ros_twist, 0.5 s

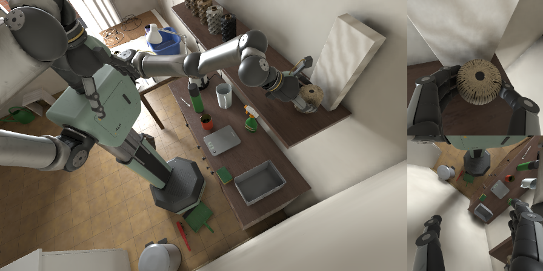R 330 -67 1654, 0 0 -100, 0 100 0, 126, tips 0 -75 145, 23 74 147, 0 74 147, -23 74 147. L 826 163 1482, 69 34 -64, 44 -90 0, 67, tips 0 48 145, 23 -33 146, 0 -37 147, -23 -34 146. Camera 727 -301 1983, -30 42 -85, 93 33 -17

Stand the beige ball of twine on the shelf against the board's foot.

right_twist: {linear: {x: -0.001, y: -0.002, z: 0.000}, angular: {x: 0.00, y: 0.00, z: 0.00}}
right_gripper: {position: 0.126}
right_thumb: {thumb_x: 0.000, thumb_y: 0.000, thumb_z: 0.000}
right_index: {index_x: 0.000, index_y: 0.000, index_z: 0.000}
right_middle: {middle_x: 0.000, middle_y: 0.000, middle_z: 0.000}
right_ring: {ring_x: 0.000, ring_y: 0.000, ring_z: 0.000}
left_twist: {linear: {x: -0.001, y: -0.001, z: -0.027}, angular: {x: 0.00, y: 0.00, z: 0.00}}
left_gripper: {position: 0.053}
left_thumb: {thumb_x: 0.000, thumb_y: 0.000, thumb_z: 0.000}
left_index: {index_x: 0.000, index_y: 0.000, index_z: 0.000}
left_middle: {middle_x: 0.000, middle_y: 0.000, middle_z: 0.000}
left_ring: {ring_x: 0.000, ring_y: 0.000, ring_z: 0.000}
